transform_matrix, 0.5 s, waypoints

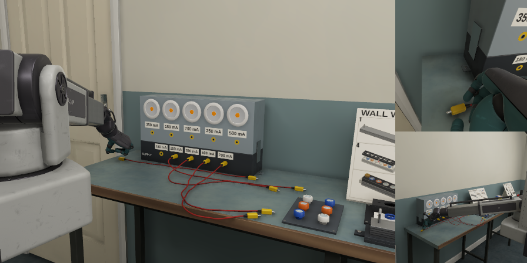R 722 498 853, 14 48 -87, 88 -47 -11, 14, tips 17 26 104, 17 72 105, 6 36 86, -9 31 78, -18 32 70. Base. Camera -220 -567 1205, 81 56 -18, 57 -82 1
matrix: 0.461 0.876 0.143 0.722 0.742 -0.469 0.479 0.498 0.486 -0.115 -0.866 0.853; gripper: 0.014; thumb: 0.017 0.026 0.104; index: 0.017 0.072 0.105; middle: 0.006 0.036 0.086; ring: -0.009 0.031 0.078; little: -0.018 0.032 0.070
base: 0.000 0.000 0.000

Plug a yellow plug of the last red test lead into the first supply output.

matrix: -0.017 0.998 -0.062 0.730 0.869 0.045 0.493 0.493 0.495 -0.045 -0.868 0.849; gripper: 0.009; thumb: 0.017 0.029 0.103; index: 0.018 0.065 0.104; middle: 0.006 0.037 0.087; ring: -0.009 0.031 0.077; little: -0.018 0.032 0.071
